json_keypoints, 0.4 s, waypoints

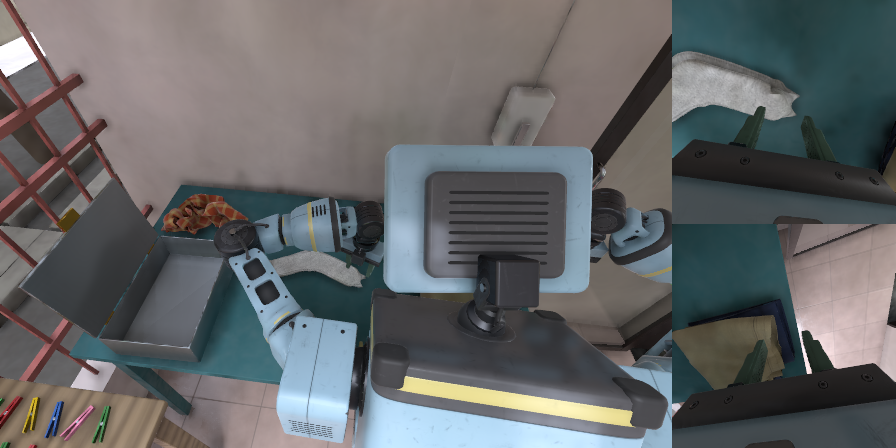R 429 -264 903, 0 0 -100, 2 -100 0, 49. L 445 202 788, 3 6 -100, -29 -95 -6, 51. Base. Camera -107 202 1569, 67 8 -74, 14 -99 2
{"right": {"points": [428.1, -264.2, 1023.1, 428.0, -229.1, 903.2, 429.1, -298.3, 902.9]}, "left": {"points": [441.4, 195.1, 908.0, 434.3, 168.2, 786.0, 455.1, 236.1, 790.5]}, "base": [0.0, 0.0, 0.000]}

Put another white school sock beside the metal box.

{"right": {"points": [428.0, -264.1, 1023.0, 428.0, -229.0, 903.2, 429.1, -298.1, 902.9]}, "left": {"points": [442.3, 201.8, 855.2, 435.8, 176.0, 733.3, 455.7, 241.0, 737.5]}, "base": [-0.2, 0.2, 0.000]}
